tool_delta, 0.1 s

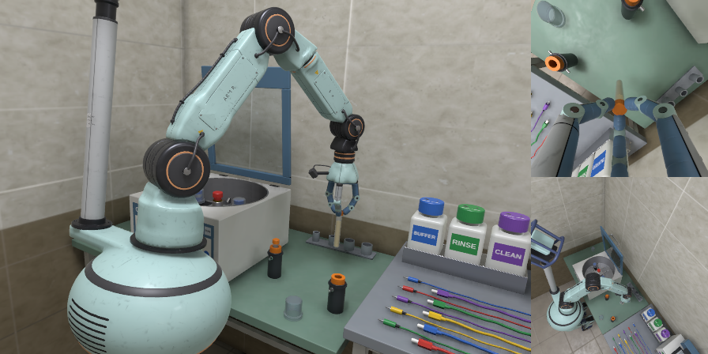R 237 359 1074, 1 100 1, 39 -2 92, 16, tips 0 -16 146, 14 8 146, -14 8 146. Base. Camera 1296, 1 24 97, 100 -4 0

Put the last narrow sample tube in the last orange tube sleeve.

R484436496501500500485t500510495i488493494m513492492 B500500500
